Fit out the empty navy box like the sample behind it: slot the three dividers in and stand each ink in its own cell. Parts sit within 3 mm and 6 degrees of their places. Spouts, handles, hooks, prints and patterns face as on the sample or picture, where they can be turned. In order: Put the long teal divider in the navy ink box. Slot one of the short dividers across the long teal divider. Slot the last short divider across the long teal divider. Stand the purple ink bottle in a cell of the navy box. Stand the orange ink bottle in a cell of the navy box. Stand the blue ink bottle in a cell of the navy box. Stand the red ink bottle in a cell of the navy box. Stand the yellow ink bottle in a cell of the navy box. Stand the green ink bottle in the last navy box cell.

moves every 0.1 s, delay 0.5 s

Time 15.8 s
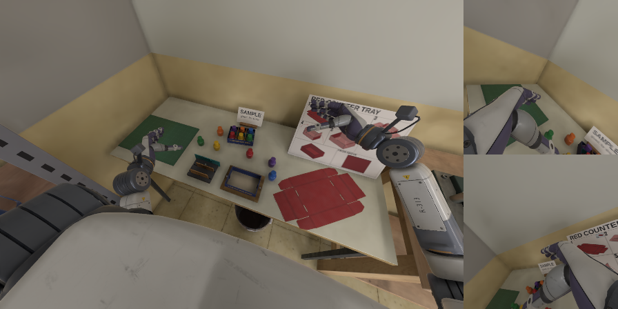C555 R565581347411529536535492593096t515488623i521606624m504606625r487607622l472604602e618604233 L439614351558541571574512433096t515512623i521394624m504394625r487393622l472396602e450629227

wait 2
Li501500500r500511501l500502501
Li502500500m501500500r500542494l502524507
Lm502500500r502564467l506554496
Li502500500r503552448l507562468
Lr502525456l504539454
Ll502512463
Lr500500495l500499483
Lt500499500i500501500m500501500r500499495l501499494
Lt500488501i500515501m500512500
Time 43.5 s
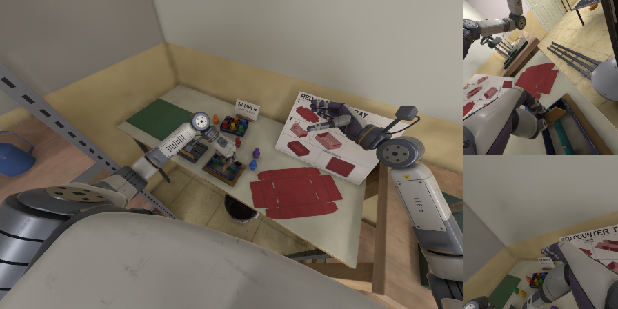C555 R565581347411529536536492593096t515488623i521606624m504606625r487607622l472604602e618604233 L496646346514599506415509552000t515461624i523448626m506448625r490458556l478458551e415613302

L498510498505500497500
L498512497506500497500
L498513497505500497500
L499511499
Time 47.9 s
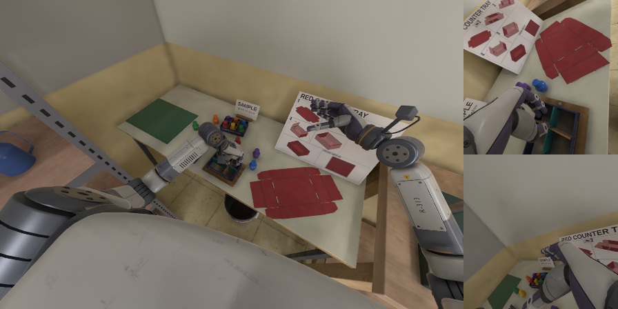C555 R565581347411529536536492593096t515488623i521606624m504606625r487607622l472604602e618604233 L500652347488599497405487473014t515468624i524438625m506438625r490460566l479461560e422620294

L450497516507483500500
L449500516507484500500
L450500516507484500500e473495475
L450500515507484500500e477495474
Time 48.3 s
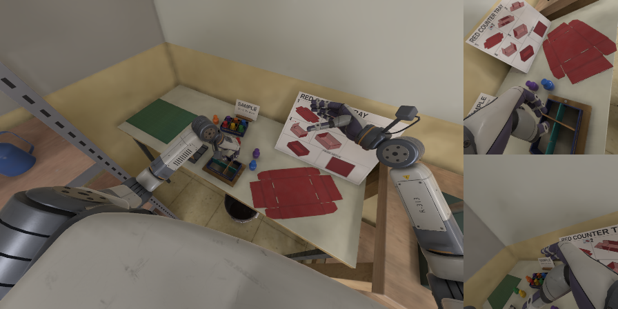C555 R565581347411529536535492593096t515488623i521606624m504606625r487607622l472604602e617604234 L495643349488599500407489465014t515468624i524438625m506438625r490460566l479461560e419619295

L450500515507484500500e480496474
L449500516507484500500
L450502516507483500500
L453505515506484500500
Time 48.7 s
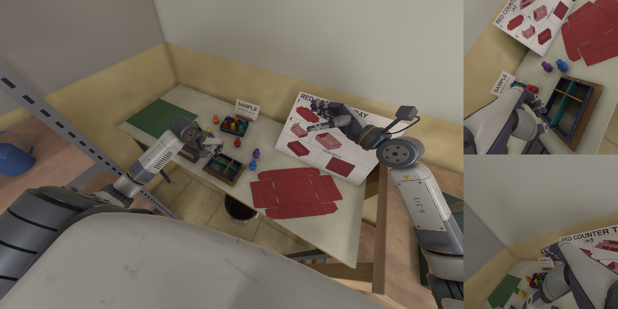C555 R565581347411529536535492593096t515488623i521606624m504606625r487607622l472604602e618604233 L476642355488599506417493445014t515468624i524438625m506438625r490460566l479461560e407616287

L461512512506486500500
L470517509505488500500
L483518505504491500500
L493514502502494500500
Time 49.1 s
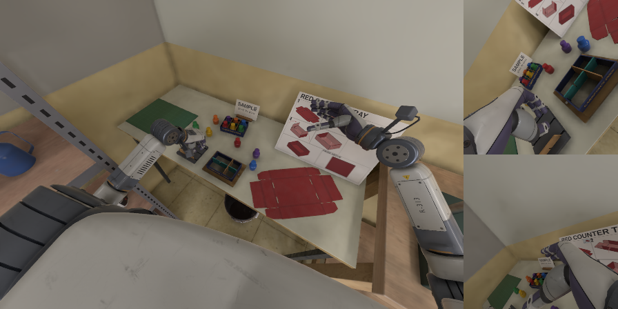C555 R565581347411529536535492593096t515488623i521606624m504606625r487607622l472604602e618604233 L457641362487598512431500428014t515468624i524438625m506438625r490460566l479461560e399615278

L499509501
hold
hold
hold
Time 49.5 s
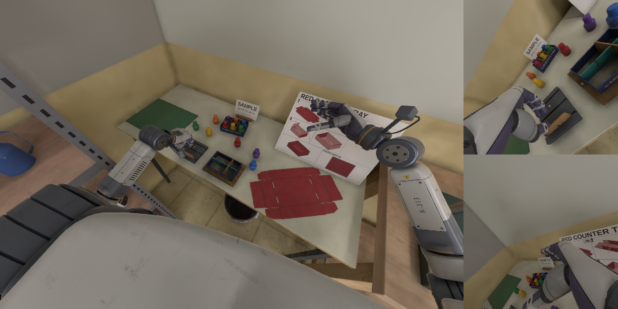C555 R565581347411529536535492593096t515488623i521606624m504606625r487607622l472604602e618604233 L443646366485597517445506417014t515468624i524438625m506438625r490460566l479461560e396615269

hold
L500504500
L500509500501500500500
L500514500
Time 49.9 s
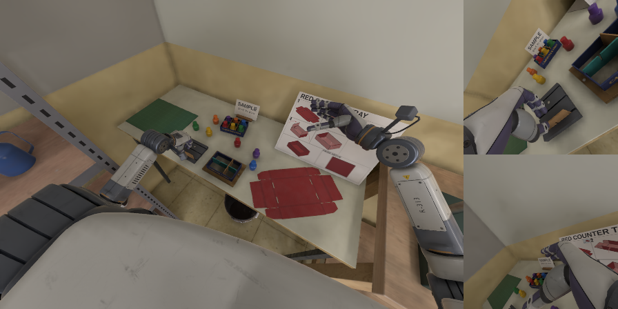C555 R565581347411529536536492593096t515488623i521606624m504606625r487607622l472604602e618604233 L442649367484597517448507415014t515468624i524438625m506438625r490460566l479461560e398616267

L500516500
L500513500
L500510500
L500505500
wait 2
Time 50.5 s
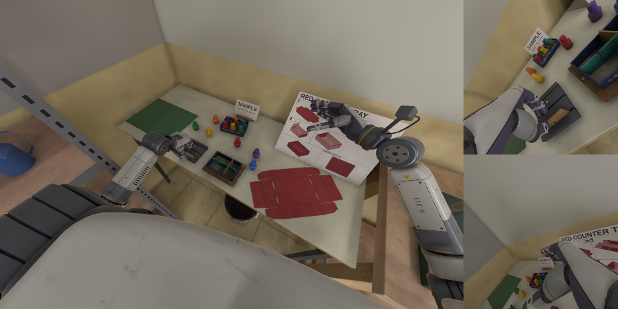C555 R565581347411529536536492593096t515488623i521606624m504606625r487607622l472604602e618604233 L442652367484597518448507415014t515468624i524438625m506438625r490460566l479461560e399617266

Lt500496500i500505500m500505500
hold
Lt500496500i500505500m500505500
Lt500496500i500505500m500505500
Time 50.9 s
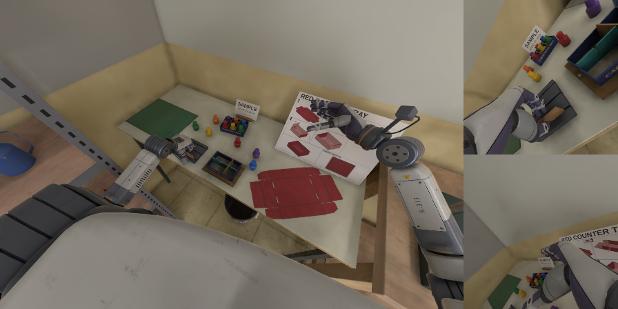C555 R565581347411529536535492593096t515488623i521606624m504606625r487607622l472604602e618604233 L442656367484597518448507415014t515468624i524438625m506438625r490460566l479461560e400618265

Lt500496500i500505500m500505500
Lt499496500i500506500m500505500
L500499500t499500500i500502500m500501500
L500494500t500494498i499503499m500502499r500500499l500500499
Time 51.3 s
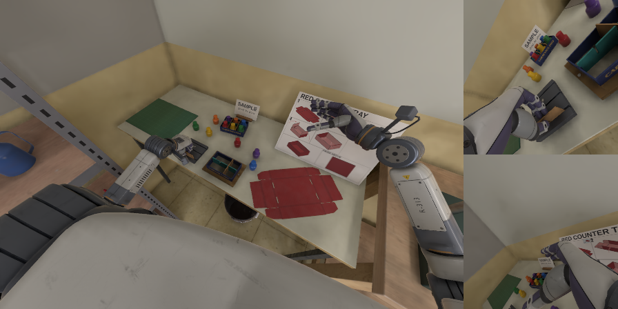C555 R565581347411529536536492593096t515488623i521606624m504606625r487607622l472604602e618604233 L442656367484597518448507415007t515465624i524442625m506442625r490460566l479461560e400618265

L500487500t501488495i498504497m499504497r500500497l500500497
L500477500500502500500t502485494i498506497m499506496l501500497
L501471500499505500500r500500497
L503470499499511500500i498507497m500507497r500500497l501499497
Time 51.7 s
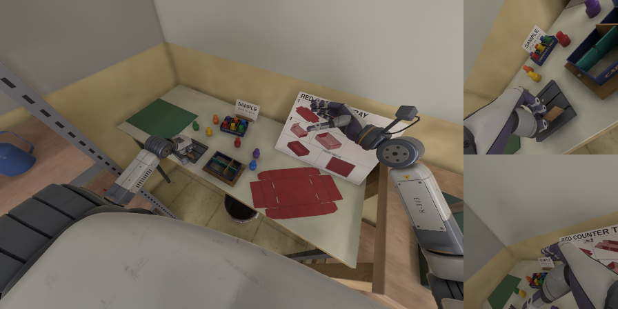C555 R565581347411529536536492593096t515488623i521606624m504606625r487607622l472604602e618604233 L442656367484597518448507415000t515462625i524447626m506447626r490460566l479461560e399618265

L507475498499517500500i498508497
L512482495499520499500r500500497e483482512
L517487494499521499500r500499497l500500498
L520491493498521499500
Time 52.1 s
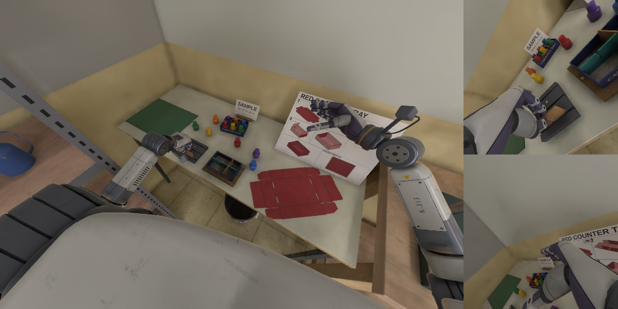C555 R565581347411529536535492593096t515488623i521606624m504606625r487607622l472604602e618604233 L442650366485597518447507416000t515460624i524447625m506447625r490460563l479461557e398617266

L522494493498522499500r500499497l500500498
L523498492498522499500
L523500492499521499500
L522500492499521499500i498507498r500499499l500499499
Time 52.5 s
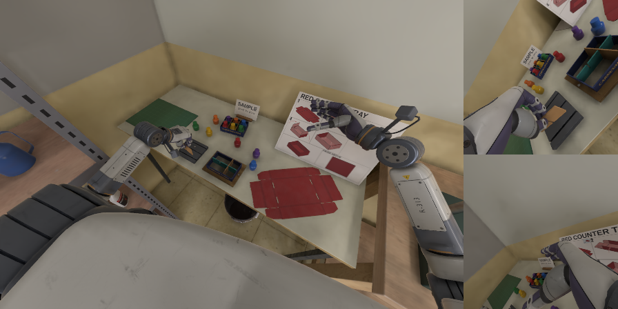C555 R565581347411529536536492593096t515488623i521606624m504606625r487607622l472604602e618604233 L447641365490597520427507431000t515461624i524448625m507447625r490459560l479460554e390609272

L522500492499521498500
L522500493498521499500
L524500493498521499500
L523499493499522499500
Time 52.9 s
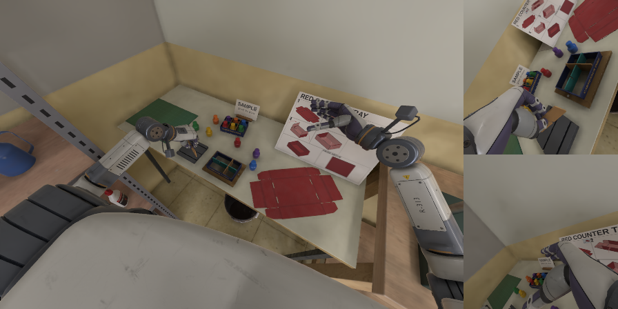C555 R565581347411529536536492593096t515488623i521606624m504606625r487607622l472604602e618604233 L455639362496598520411506455000t515461624i524448625m507447625r490459557l479460552e388604278

L523500492499522499500
L523500492499521499500
L523500493498521499500
L523500493498521499500
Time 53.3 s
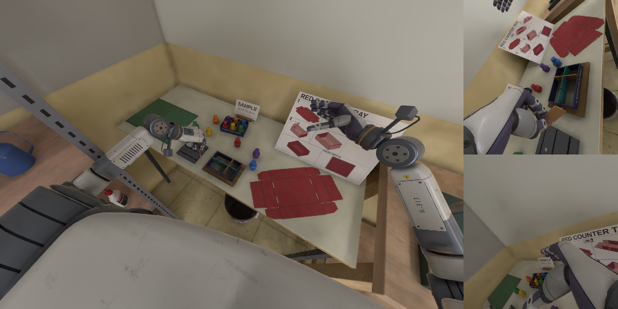C555 R565581347411529536536492593096t515488623i521606624m504606625r487607622l472604602e618604234 L463639360502598519403506477000t515461624i523447626m507447625r490458556l478459551e389603283

L523501493498521499500
L523503493499521499500
L521505494499520499500
L517507495499518499500
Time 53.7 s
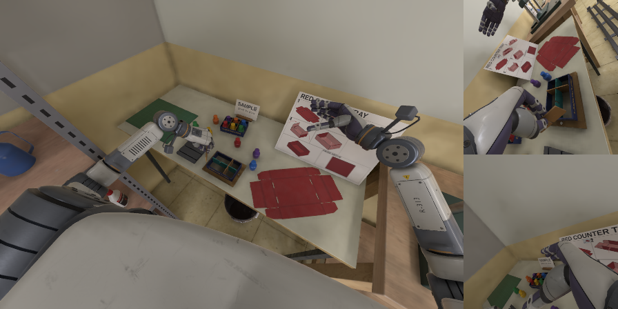C555 R565581347411529536536492593096t515488623i521606624m504606625r487607622l472604602e618604233 L472639357508598516400507505000t515461624i523448626m507447625r490458556l478459551e393604290

L513509496499515499500
L508509498499511500500
L504507499499507500500
hold
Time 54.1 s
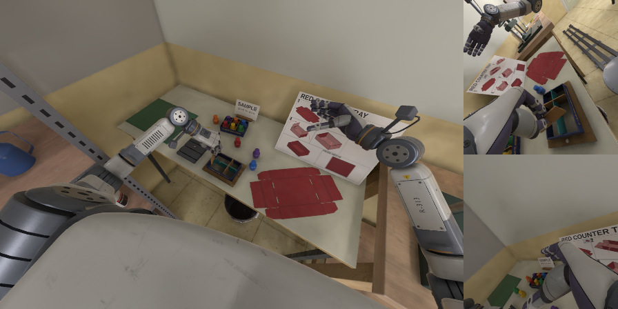C555 R565581347411529536536492593096t515488623i521606624m504606625r487607622l472604602e618604233 L481640354513598511406509533000t515461624i523448626m507447625r490458556l478459551e401606298

hold
hold
hold
hold
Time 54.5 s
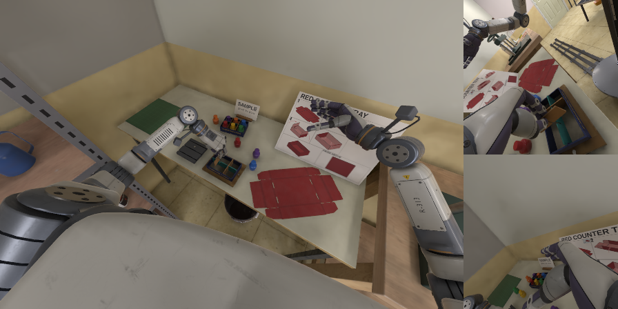C555 R565581347411529536536492593096t515488623i521606624m504606625r487607622l472604602e618604233 L486643352515599507414510550000t515461624i523448626m507447625r490458556l478459551e408607303

L500502500499502500500
L499503500498504499500
L500504500498504499500
L499505501
L500506500499501500500
L499506500
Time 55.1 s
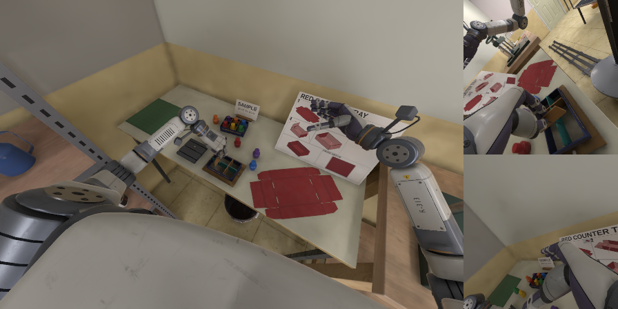C555 R565581347411529536536492593096t515488623i521606624m504606625r487607622l472604602e618604233 L486643352516599507414510551000t515461624i523448626m507447625r490458556l478459551e408607303

L500506500
L500506500
L501507500
L501508501501500500500
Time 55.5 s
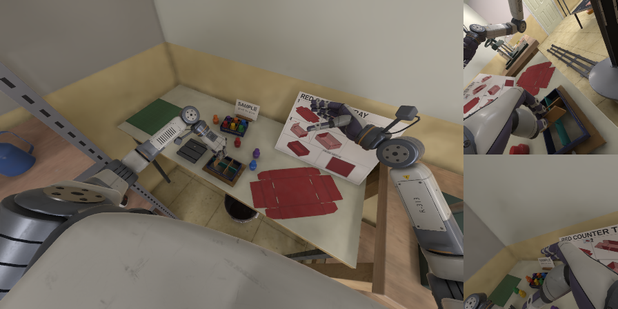C555 R565581347411529536536492593096t515488623i521606624m504606625r487607622l472604602e618604233 L486645352517598504417512554000t515461624i523448626m507447625r490458556l478459551e409607304

L500509499504500498500
L498509498506500497500
L497512497505500497500t501488496i499507497r499499499l500499499
L498512498504500498500
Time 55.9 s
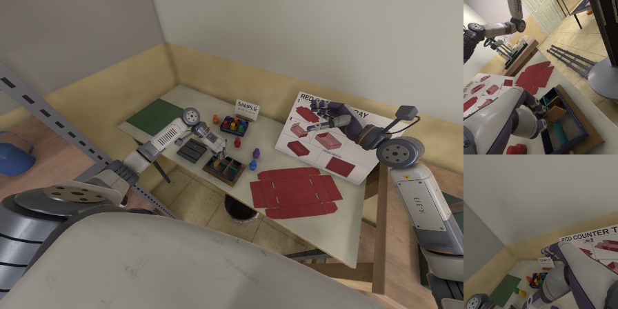C555 R565581347411529536536492593096t515488623i521606624m504606625r487607622l472604602e618604233 L486647352517599503417512554000t515461624i523448626m507447625r490458556l478459551e410608304

L499510499502500499500
hold
hold
hold
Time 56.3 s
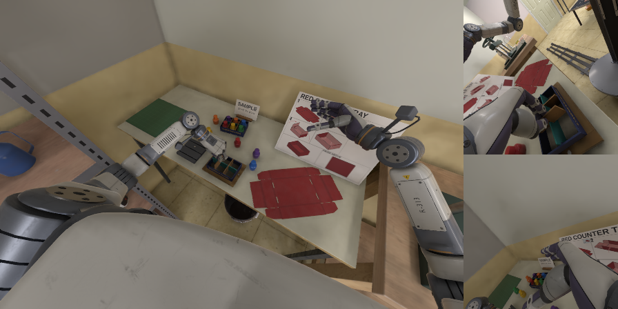C555 R565581347411529536535492593096t515488623i521606624m504606625r487607622l472604602e618604233 L486650352519598508417512555000t515461624i523447626m507447625r490458556l478459551e409609302

hold
L500503500t501494498i499503498m499503498
L500502500t500501500i500501500m500501500
L500501500t500502500i500498500m500498500
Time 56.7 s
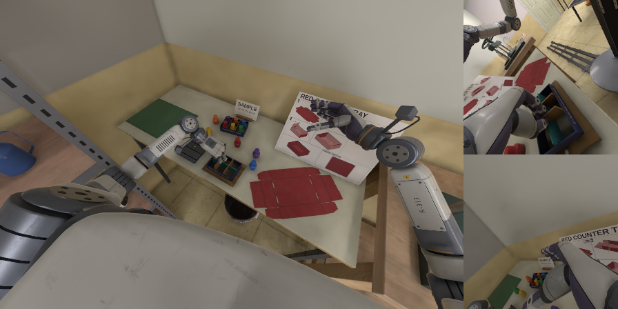C555 R565581347411529536536492593096t515488623i521606624m504606625r487607622l472604602e618604234 L485652352521597511417511555000t515461624i524448626m507447625r489457556l478458551e408610300

Lt500504500i500496500m500496500
L499500501t500508501i501489501m500491500r500501502l500501501
L500499501500499500500t500510501i500491500m500492500r501503503l501503503
L501494501499493502500t500510501i500495500m500495500r500502506l500501504
L502491501497487504500t500509501i499500499m500499500r500501504l501501503
L504490501496482505500t500502500r500500503l501501506
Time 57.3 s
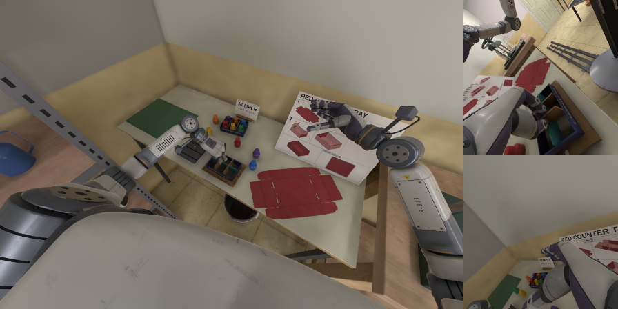C555 R565581347411529536536492593096t515488623i521606624m504606625r487607622l472604602e618604234 L485652352521597511417511555001t515462624i524446626m507446625r489457556l478458551e408610300

L504492501496481506500t500497500r500500502
L506494501497481506500t500495500r500500502
L506495502497482506500r500500502e503503498
L506497503497482506500r500500502
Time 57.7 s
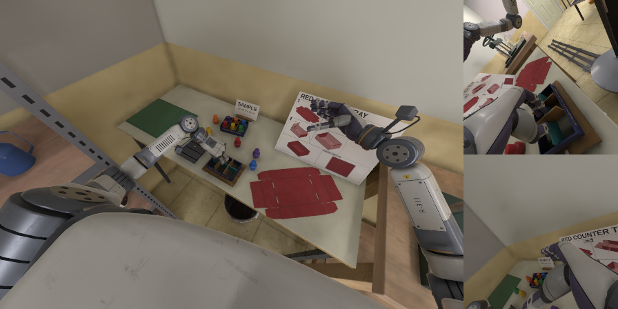C555 R565581347411529536535492593096t515488623i521606624m504606625r487607622l472604602e618604233 L485651352519598511414511551018t515471624i524437626m507438625r490460560l478460554e408610299

L506498503496482506500r500500502
L507499503496482506500r500500502
L507501503496481506500
L507502502497481506500
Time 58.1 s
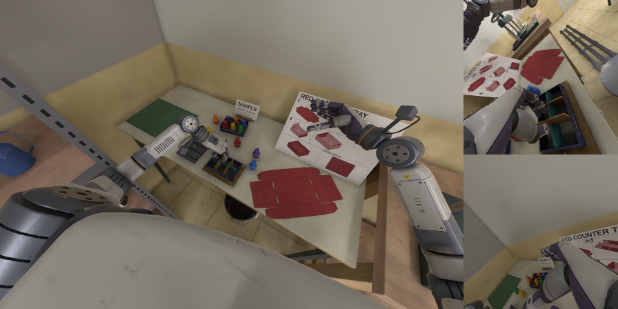C555 R565581347411529536535492593096t515488623i521606624m504606625r487607622l472604602e618604233 L487648352508599510404505528016t515469624i524438625m507438625r490460563l479461559e406609299

L505504502497482506500
L504504502497482506500
L502505502497483505500
L501509500498488504500
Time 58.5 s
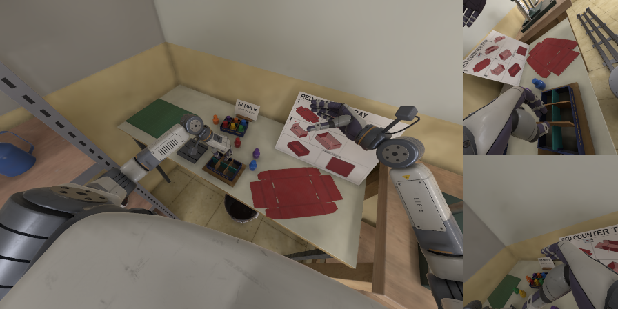C555 R565581347411529536536492593096t515488623i521606624m504606625r487607622l472604602e618604233 L489648353499600505400498504015t515469625i523438625m507438625r490460565l479461559e408611299

L500514499
L500517499
L500517500
L500513500t501498500
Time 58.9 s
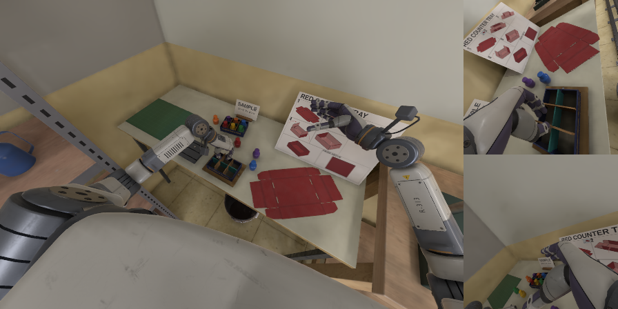C555 R565581347411529536536492593096t515488623i521606624m504606625r487607622l472604602e618604233 L490649354490600499402490480015t515469625i523438625m507438625r490460566l479461559e411612299

hold
Lt502497499
L499510500
Lt502496499
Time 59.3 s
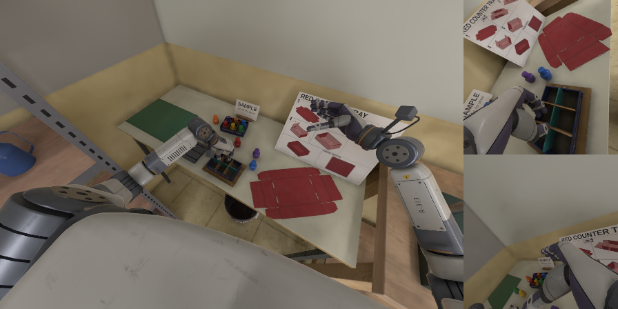C555 R565581347411529536535492593096t515488623i521606624m504606625r487607622l472604602e618604234 L491653354488599498405488473017t514470625i523438625m507438625r490460566l479461559e413614298

Lt502495500
hold
L499507499
L499501499t503495499
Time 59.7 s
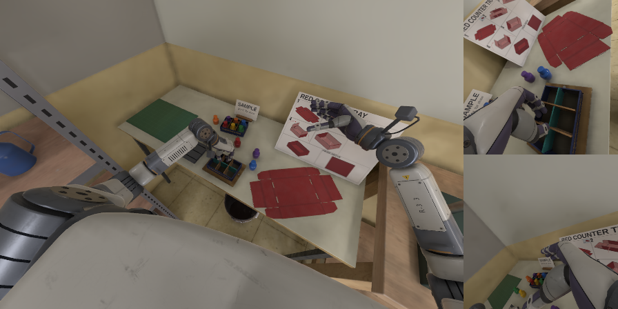C554 R565581347411529536536492593096t515488623i521606624m504606625r487607622l472604602e618604234 L491653355487599498405487473017t514470624i523438625m507438625r490460566l479461559e413614299

L499496499t503495499
L500492500t503495499
L500490500500502498500
L500493500501504498500t501498500
L499497501502508498500t499502500
L499500502503512498500t498503501
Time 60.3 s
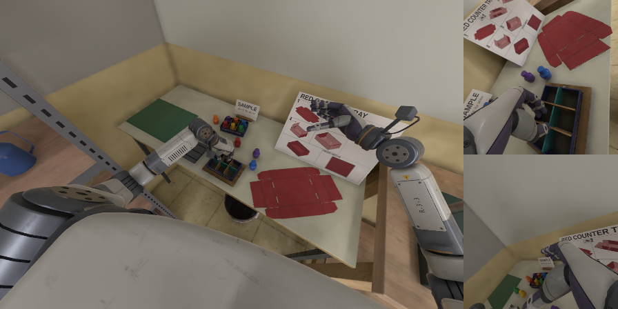C555 R565581347411529536536492593096t515488623i521606624m504606625r487607622l472604602e618604234 L490653354487599498405487473016t514469625i523438625m507438625r490460566l479461559e413614298

L498501503503516497500t498503500
L498500503503518496500
L498500503504518495500t500501500
L498500502504518495500
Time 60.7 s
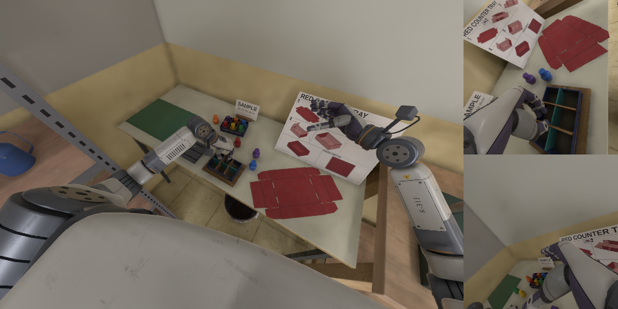C555 R565581347411529536535492593096t515488623i521606624m504606625r487607622l472604602e618604234 L490650354489599498404488475011t517465624i523438625m507438625r490460566l479461559e412613299

L497501503504519496500
L497500503504519496500
L498500503504519496500
L498500503504518496500
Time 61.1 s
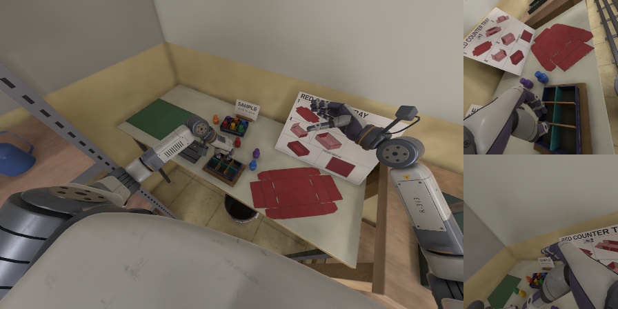C555 R565581347411529536536492593096t515488623i521606624m504606625r487607622l472604602e618604233 L490650355492600503401492493014t515468624i523438625m507438625r490460566l479461559e411611300

L498500503503517496500
L498500502503514497500
L499500502502511498500
L499501501501507499500
